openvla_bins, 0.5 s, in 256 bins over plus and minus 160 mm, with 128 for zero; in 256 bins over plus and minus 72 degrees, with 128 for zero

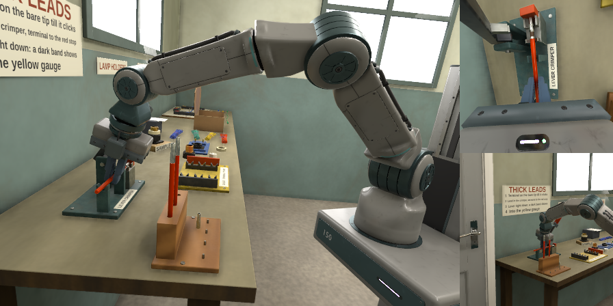R -261 52 640, -39 81 43, 92 38 11, 7. Base. Camera 312, 10 -96 -26

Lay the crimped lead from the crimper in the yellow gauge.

180 114 181 135 128 134 0 128 128 128
